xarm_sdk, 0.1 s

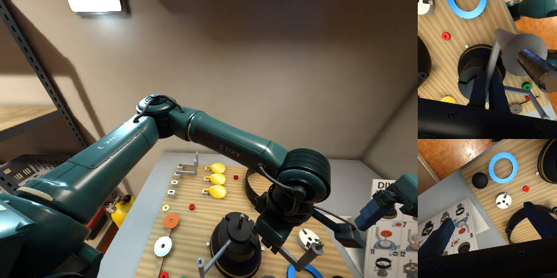R 352 -261 293, 0 0 -100, 0 100 0, 110. L 297 -45 217, 0 1 -100, -88 47 0, 7. Base. Camera 113 31 579, 79 30 -54, 35 -94 0
right.set_servo_cartesian([351.7, -260.9, 293.0, -180.0, 0.0, 180.0])
right.set_gripper_position(850)
left.set_servo_cartesian([296.8, -45.1, 216.6, 179.8, 0.3, -117.9])
left.set_gripper_position(53)
base.move(0.0, 0.0, 0.0)

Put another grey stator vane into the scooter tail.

right.set_servo_cartesian([351.4, -260.6, 293.2, -180.0, 0.0, 180.0])
left.set_servo_cartesian([296.9, -45.5, 187.7, 180.0, 0.1, -118.1])
left.set_gripper_position(0)
base.move(0.0, -0.1, 0.0)
